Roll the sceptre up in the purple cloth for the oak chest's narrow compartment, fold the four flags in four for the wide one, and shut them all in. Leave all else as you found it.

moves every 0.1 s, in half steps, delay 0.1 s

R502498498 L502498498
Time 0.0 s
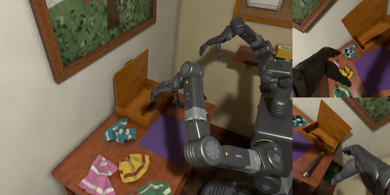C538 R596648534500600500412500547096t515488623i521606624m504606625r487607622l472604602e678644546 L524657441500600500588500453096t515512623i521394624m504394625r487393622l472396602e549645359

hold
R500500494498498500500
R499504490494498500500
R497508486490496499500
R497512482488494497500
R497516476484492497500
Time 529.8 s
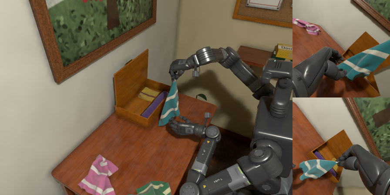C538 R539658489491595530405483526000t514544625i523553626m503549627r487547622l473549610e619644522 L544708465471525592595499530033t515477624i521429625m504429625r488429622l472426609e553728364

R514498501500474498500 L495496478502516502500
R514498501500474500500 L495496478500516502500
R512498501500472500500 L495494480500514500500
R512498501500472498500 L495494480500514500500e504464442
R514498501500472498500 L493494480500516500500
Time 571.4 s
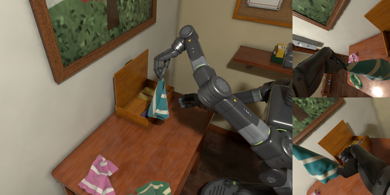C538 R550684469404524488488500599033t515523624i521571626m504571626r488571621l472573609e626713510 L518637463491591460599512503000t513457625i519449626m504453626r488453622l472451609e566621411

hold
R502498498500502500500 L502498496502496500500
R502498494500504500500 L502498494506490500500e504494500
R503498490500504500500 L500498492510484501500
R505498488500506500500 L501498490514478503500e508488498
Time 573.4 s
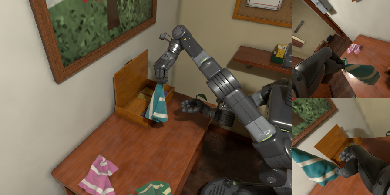C538 R551685461403524506506500600033t515523624i521571626m504571626r488571621l472573609e621719490 L518639457498599489572509569000t513457625i519449626m504453626r488453622l472451609e574614413

R503498490e502510474 L504500494506474504500e519502523
R503500490500504500500e501510478 L502500494504480504500
R502498494e501506484 L502498496504486504500e511504515
R502498496 L502498496502492502500
hold
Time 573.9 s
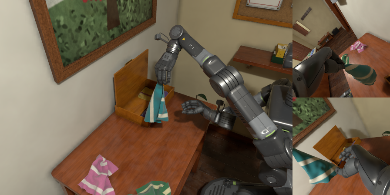C538 R551685459403524510510500599033t515523624i521571626m504571626r488571621l472573609e622721484 L518640456496600493557509582000t513457625i519449626m504453626r488453622l472451609e578614418

hold
hold
hold
hold
hold
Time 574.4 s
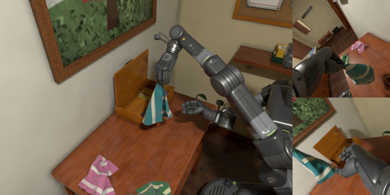C538 R551685459403524510510500599033t515523624i521571626m504571626r488571621l472573609e622721484 L518640456495600493556509583000t513457625i519449626m504453626r488453622l472451609e579614418

R504498502
hold
hold
hold
hold
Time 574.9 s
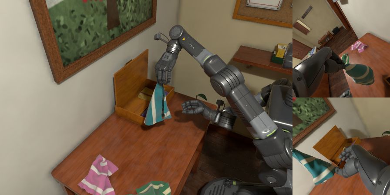C538 R552685459403524510510500599033t515523624i521571626m504571626r488571621l472573609e622721484 L518640456496600493556509582000t513457625i519449626m504453626r488453622l472451609e579614418

hold
hold
hold
hold
hold
